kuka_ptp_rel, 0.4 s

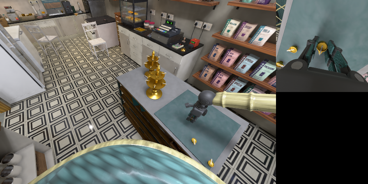R joints 108 44 47 120 87 58 -4, 612 -187 957, 0 0 -100, 97 -24 0, 30. Torso joints 796. Base. Camera 123 29 1643, 62 26 -74, 39 -92 0

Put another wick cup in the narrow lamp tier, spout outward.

PTP_REL {A1 1.42, A2 -6.21, A3 5.33, A4 -3.76, A5 6.94, A6 3.20, A7 12.76}
GRIP(24.7)
